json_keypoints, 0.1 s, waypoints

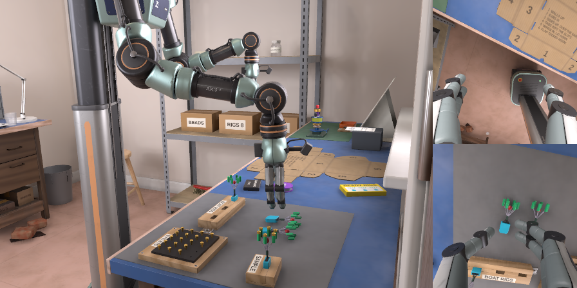R 461 -436 62, 7 -2 -100, -17 -99 0, 34, tips 0 -26 145, 12 25 147, -12 25 147. L 420 313 209, 0 0 -100, 0 -100 0, 126, tips 0 75 145, 12 -74 147, -12 -74 147. Base. Camera 383 -1301 389, -7 97 -22, 100 6 -3
{"right": {"points": [453.2, -434.4, 181.3, 465.9, -409.8, 61.5, 456.6, -462.8, 61.7], "thumb": [0.0, -26.0, 145.3], "index": [11.5, 24.8, 146.7], "middle": [-11.5, 24.9, 146.8]}, "left": {"points": [420.2, 312.7, 328.7, 419.9, 239.7, 208.7, 419.9, 385.8, 208.7], "thumb": [0.0, 75.1, 145.4], "index": [11.5, -74.1, 146.5], "middle": [-11.5, -74.1, 146.5]}, "base": [0.0, 0.0, 0.000]}

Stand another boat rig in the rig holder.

{"right": {"points": [464.4, -438.9, 175.0, 468.0, -411.1, 55.4, 455.1, -462.4, 54.8], "thumb": [0.0, -26.1, 145.2], "index": [11.5, 24.2, 146.2], "middle": [-11.5, 25.4, 146.7]}, "left": {"points": [419.9, 312.7, 328.8, 419.7, 239.6, 208.9, 419.8, 385.7, 208.8]}, "base": [0.2, 0.2, 0.000]}
